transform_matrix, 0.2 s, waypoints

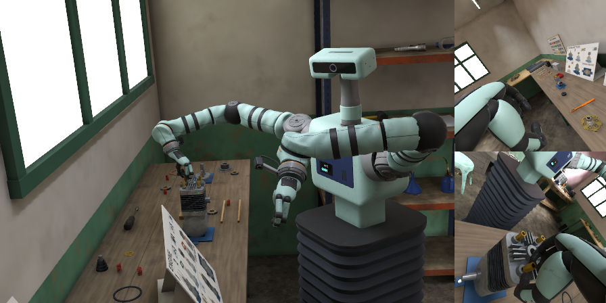R 388 -520 225, 0 1 -100, -24 97 0, 12, tips 14 22 90, 14 57 91, 5 37 61. L 551 402 413, 41 11 -91, -44 -85 -30, 13, tips 14 -21 91, 14 -57 91, 6 -36 62. Base. Camera 1075 1280 886, -42 -86 -28, -89 45 -7
right matrix: -0.970 -0.245 0.004 0.388 -0.245 0.970 0.005 -0.520 -0.005 0.004 -1.000 0.225; gripper: 0.012; thumb: 0.014 0.022 0.090; index: 0.014 0.057 0.091; middle: 0.005 0.037 0.061
left matrix: 0.803 -0.437 0.406 0.551 -0.517 -0.849 0.109 0.402 0.297 -0.298 -0.907 0.413; gripper: 0.013; thumb: 0.014 -0.021 0.091; index: 0.014 -0.057 0.091; middle: 0.006 -0.036 0.062
base: 0.000 0.000 0.000

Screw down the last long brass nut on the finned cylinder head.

right matrix: -0.747 -0.665 -0.007 0.388 -0.665 0.747 -0.003 -0.518 0.007 0.003 -1.000 0.225; thumb: 0.014 0.022 0.091; middle: 0.005 0.037 0.062
left matrix: 0.803 -0.437 0.406 0.550 -0.517 -0.849 0.109 0.402 0.297 -0.297 -0.907 0.413; thumb: 0.014 -0.022 0.091; index: 0.014 -0.058 0.092
